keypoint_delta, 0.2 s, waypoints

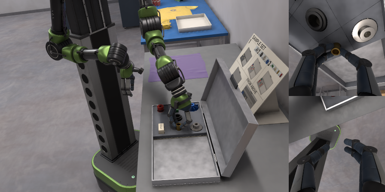R -149 646 1097, -1 100 -1, -27 -1 -96, 36, tips 0 -27 145, 12 26 147, -12 26 147. L 62 725 899, -13 99 -6, 76 6 -65, 12, tips 0 14 143, 12 -15 146, -12 -13 146. Base. Camera 778, -6 53 85, 99 12 0

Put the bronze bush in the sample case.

R500500500501500504499500496t500500500i500500500m500500500 L500507500492499507508501493t500479490i500523489m500520491 B500500500
